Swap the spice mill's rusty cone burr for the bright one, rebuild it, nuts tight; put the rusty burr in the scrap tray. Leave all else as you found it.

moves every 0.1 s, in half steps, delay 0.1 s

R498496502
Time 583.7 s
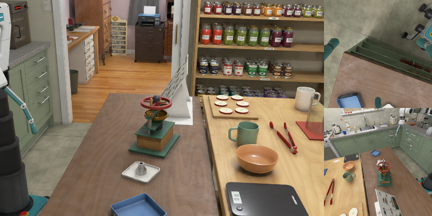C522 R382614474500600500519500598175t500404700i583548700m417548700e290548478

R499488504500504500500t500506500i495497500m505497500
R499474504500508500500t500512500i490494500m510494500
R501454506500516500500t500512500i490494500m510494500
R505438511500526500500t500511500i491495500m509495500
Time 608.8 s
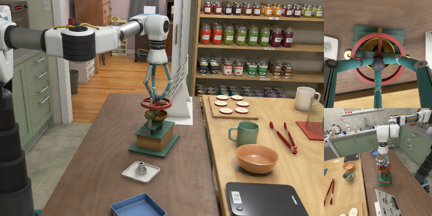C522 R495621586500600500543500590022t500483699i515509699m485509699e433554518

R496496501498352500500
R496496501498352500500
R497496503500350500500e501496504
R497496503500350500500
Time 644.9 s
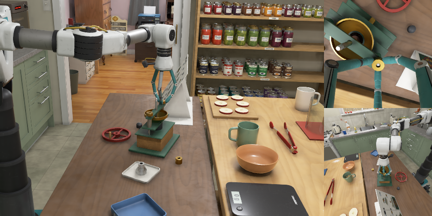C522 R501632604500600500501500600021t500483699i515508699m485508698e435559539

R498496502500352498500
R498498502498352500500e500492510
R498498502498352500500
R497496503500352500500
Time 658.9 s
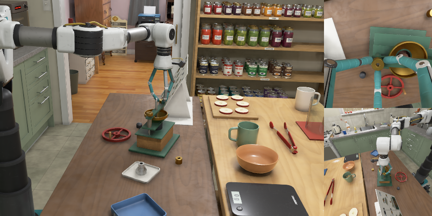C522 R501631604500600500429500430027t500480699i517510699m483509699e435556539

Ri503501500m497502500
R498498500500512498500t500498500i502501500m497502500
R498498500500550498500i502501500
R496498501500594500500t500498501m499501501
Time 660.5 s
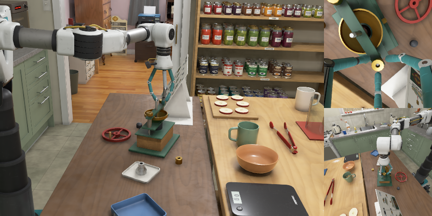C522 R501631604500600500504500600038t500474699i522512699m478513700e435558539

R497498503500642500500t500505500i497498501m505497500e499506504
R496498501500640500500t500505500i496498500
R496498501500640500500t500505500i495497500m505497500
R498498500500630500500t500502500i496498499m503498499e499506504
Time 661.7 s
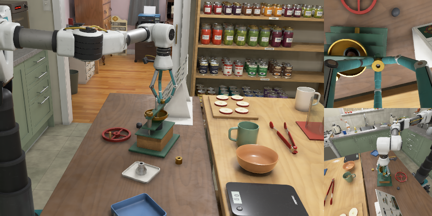C522 R501631604500600500560500580021t500483698i514508698m484509699e435558539

R497494503500362498500e503490505
R497494503500362498500t500512496i483492494m520489492
R497494503500362500500
R497494503500362500500t500513496i482492493m520489492
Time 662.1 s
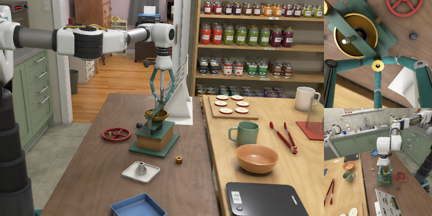C522 R501631604500600500483500599021t500483698i514507698m485509699e435557539

R497492503500362500500e502496508
R497492503500364500500e502490508
R497492503500364498500e504490507
R495492505500362498500e501494504
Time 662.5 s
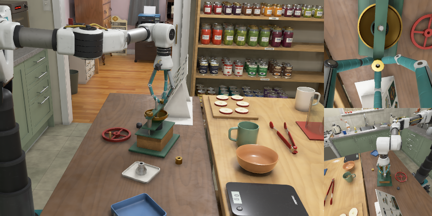C522 R501631604500600500418500557021t500483698i514507698m485509699e435556539

R495492503500362498500e503496505
R495492503500372500500e501494506
R495496503498412500500e500502508
R497498503500454500500
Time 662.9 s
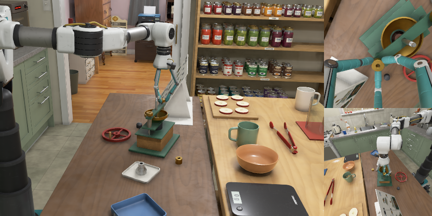C522 R501630604500600500401500483021t500483698i515507698m485509699e435555539

Ri481494493
R497498503500496500500
hold
hold
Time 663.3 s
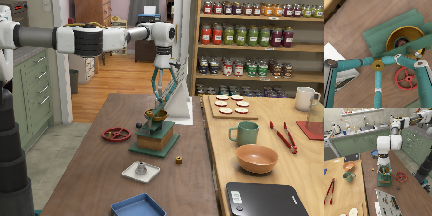C522 R501630604500600500404500471021t500483698i515507698m485509699e435556539

R495496503t500511497i482495494m518488492
R495484503t500512496i481494493m520487491
R494466501500502500500
R491438498500514500500
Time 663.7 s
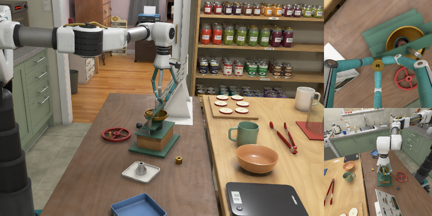C522 R501630604500600500404500471021t500483698i515507698m485509699e435555539

R483416489500526500500
R469416472500540500500e499456449
R451432453500552500500
R430456433500564500500
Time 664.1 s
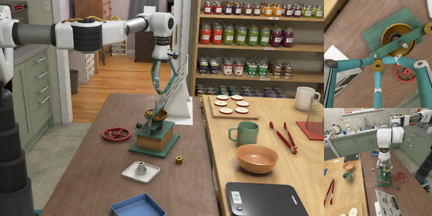C522 R497616600501600500400501491021t500483698i514508698m484509699e435548531

R417478420500576500500
R412492415500584502500
R410500417500590502500
R413506419500592502500e464506391
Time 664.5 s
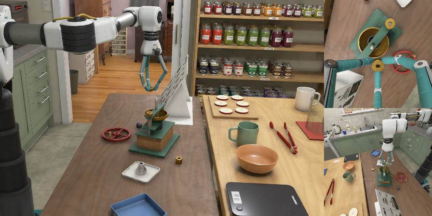C522 R485614588501600500405501531021t500483698i514508698m484509699e431549510

R413514423500594502500e461504398
R418528426500596502500
R421540429500598502500
R428554434498598502500
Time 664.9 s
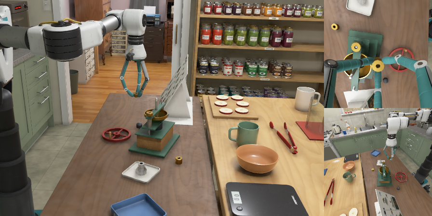C522 R470618573501600500441501580021t500483698i514508698m484509699e424550493

R433566439498598502500
R441580447500596502500
R449590456500594502500
R459602462500592502500e464548459
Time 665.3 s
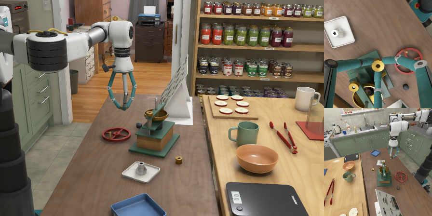C522 R461629564501600500486500599021t500483698i514508698m484509699e417557482

R465610471500590502500e468550468
R474618477500586500500i481494493m521489491e473554477
R478622484500580500500
R485618489500568500500
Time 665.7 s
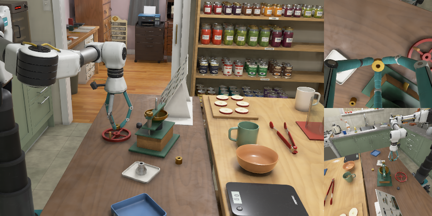C522 R455651558500600500543500590021t500484698i514508698m484509699e413566478

R490608494500556500500
R494584499500536498500
R496558501500520498500
R497530503
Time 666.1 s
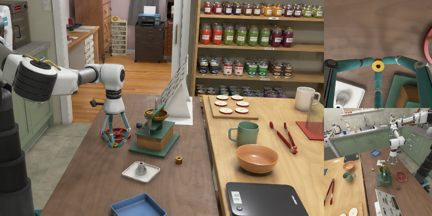C522 R454666557499600500564500577021t500484698i514508698m484509699e411575479

R498512502
hold
hold
hold
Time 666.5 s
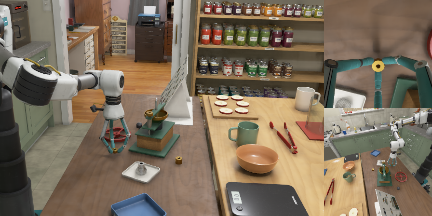C522 R454669557500600500565500576021t500484698i514508698m484509699e411576479

R498506502t499511497m522488491
R498514500
R498518500
R498516500t500508498i485495495m517491494
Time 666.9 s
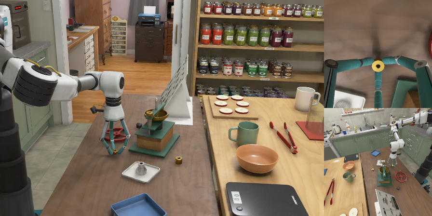C522 R454671557500600500565500576021t500484698i514508698m485509699e411577480

R498512502t500503499i495498498m506497498
Rt500499500i501500500m499500500
Rt500499500i501501500m499501500
Rt500498500i501501500m499501500
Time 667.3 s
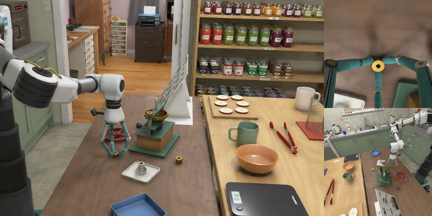C522 R454673557500600500565500576025t500482698i516509699m483510699e410578480

Rt500498500i502501500m499501500
Rt500495500i505503500m495502500
Rt500495501i505503501
Rt500496501i504503501
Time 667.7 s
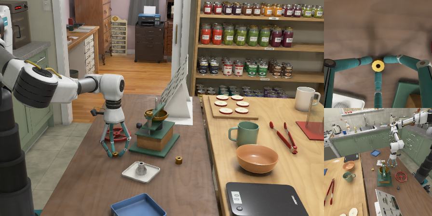C522 R454673557500600500565500576035t500477698i520511699m479512700e410578480

R498490500t500497501m499501500
R498474500i501501500
R498444502500504500500e502470489
R498412502500514500500i501500500
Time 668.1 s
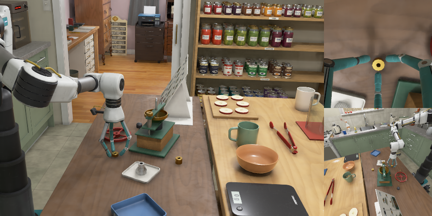C522 R454669557500600500565500576039t500474699i522513700m478513700e410576479

R501390504500536498500
R501386504500564500500
R505392505498586500500
R511400506500602500500e508462498
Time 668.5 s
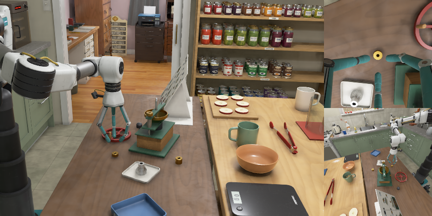C522 R455651557501600500585499552039t500474699i523513700m478513700e411569477

R516408509500608500500
R521412510500612500500
R527418512500614502500
R534426515500616502500
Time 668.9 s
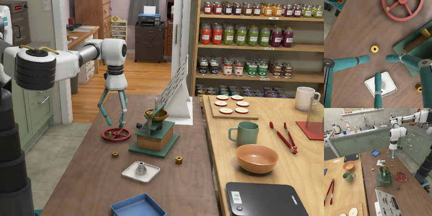C522 R458636559501600500600499490039t500474699i523513700m478513700e413564479

R543432517500618500500
R549440520500618500500e528480535
R560450522500616500500e531478540
R569460526500616500500
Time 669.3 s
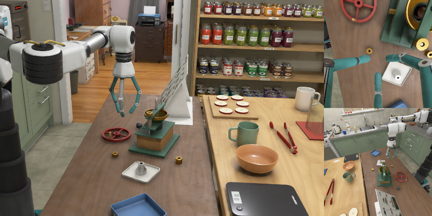C522 R467626562500600500571500429039t500474699i523513700m478513700e418560485

R576474528500612500500
R582482529500608498500
R580492530500596498500
R572498527500580498500
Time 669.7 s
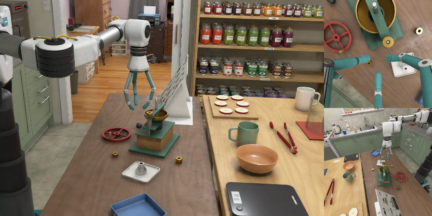C522 R482623567500600500509500400039t500474699i523513700m478513700e424559494

R554506521500558498500
R534514513500538498500e512502526
R514516507500520498500
hold
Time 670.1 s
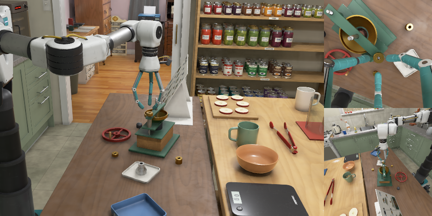C522 R488625569500600500487500401039t500474699i523513700m478513700e427560501

R498504502
hold
hold
hold
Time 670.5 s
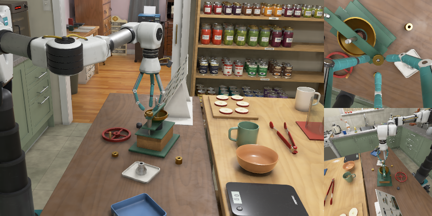C522 R488626569500600500486500401039t500474699i523513700m478513700e427560500

R498510500
R500524500t500503500i497499500m502498500
R500532500t500505500i495498500m504497500
R498530500t500505500i495498500m504497500
R497520503t500505500i496497500m504498500
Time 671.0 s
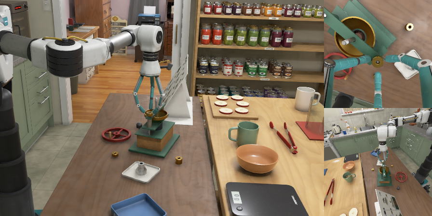C522 R489630568500600500486500401032t500478699i519511700m480511700e427562500

R497510503t500501500i499499500m501500500
Rt500505499i494496498m507496498
Rt500510496i487493495m513492495
Rt500514495i483490493m517490493
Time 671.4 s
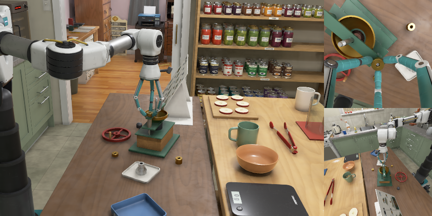C522 R489632569500600500486500401022t500482698i515509698m485509698e426563500

hold
Rm516491494
Ri484490494m517491494
Rt500513496i483490494
hold
R500494500i483489493m518490493
Rt500514496i482489493
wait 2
R498494502500454500500
R498494502500406500500
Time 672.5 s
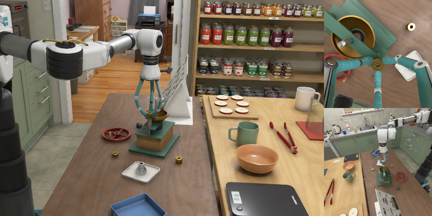C522 R489632568500600500499500400021t500482699i513509698m484508698e427563501

R498494502500368500500e502486500
R498496502500356500500i485488493m520492493
R496494501500352500500
R496494501500352500500
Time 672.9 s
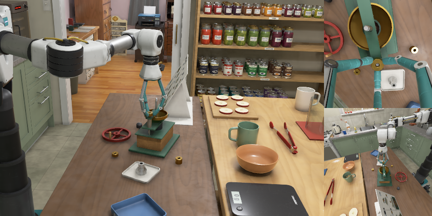C522 R489632569500600500565500424021t500482699i514508698m485508698e427561501

R496494501500352500500e500492498
R498496500500352500500
R498496500500352500500e502488502
R498496500500352500500t500513496i484489494m515491494
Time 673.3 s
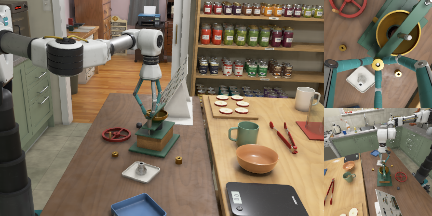C522 R489632569500600500600500501021t500482699i515508699m486509698e427560500

R496496501500350500500t500514495i482488492m517490493
R496496501500350500500e500492498
R496496501500352500500
R498494500500352500500
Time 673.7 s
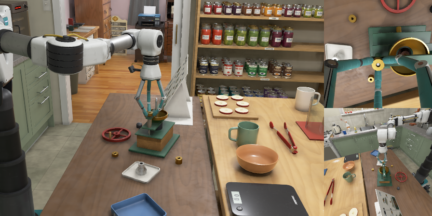C522 R489632569500600500564500577021t500483698i515509699m486509698e427559500

R498494500500352500500e500494500
R498494500500352498500
R496494501500352498500
R496496501500352498500e502488500
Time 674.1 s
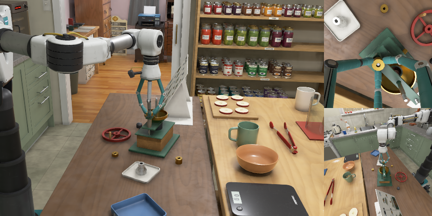C522 R489632569500600500483500599021t500483698i515509699m485509698e427558500

R498496500498350500500
R498494500498350500500
R498494500498352500500m519491493
R498494500500352500500e500494500
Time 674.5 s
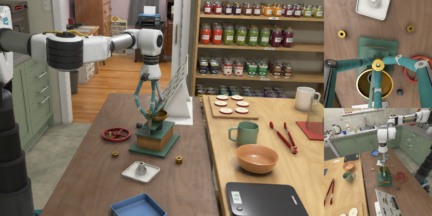C522 R489632569500600500414500551021t500483698i514509699m485508698e427557500

R498496498500352500500
R498494498500352498500
R498496500500352498500
R498496500500360500500t500510498i487490495m515493495e500492500
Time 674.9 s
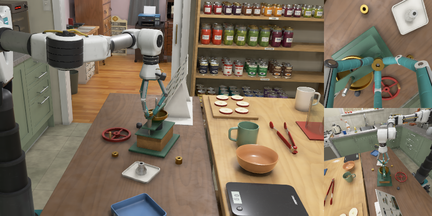C522 R489632569500600500406500467021t500483698i514509698m485509699e427556500

R498496500500398500500t500503499i496497498m505498498
R500496500500442500500t500500499i501500500m499500500
R498496500500476498500t500499499i501501500m499501500
R498496500t500499500i502501500m499501500
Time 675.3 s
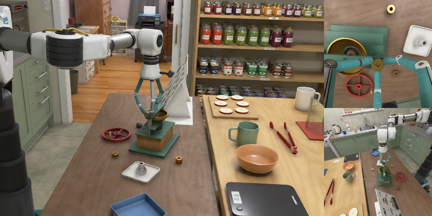C522 R489632568500600500430500429025t500481698i515510699m482509699e427555500

Rt500498500i503501500m499501500
R498498502500500500500t500497500i504502500m498502500
hold
Rt500498501i503501501m498502500
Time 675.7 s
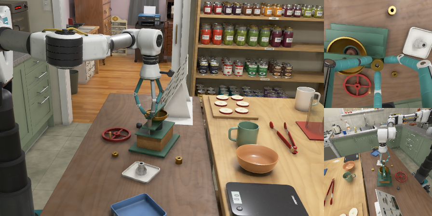C522 R489632568500600500430500428032t500478698i519512699m480511699e427555500

R497496503500526500500t500498501m498501500
R497496503500572500500t500498501i502501500
R497496503500614500500i501500500
R497498503500636500500t500499500
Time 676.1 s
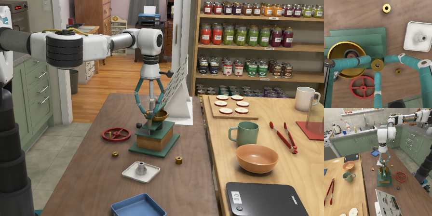C522 R489631568500600500407500464036t500476699i521512699m478512699e427556500

R497498503500644500500t500499500i501500500e500504500
R497498503500648500500
R497498503500648500500
R497498503500648500500e500502500
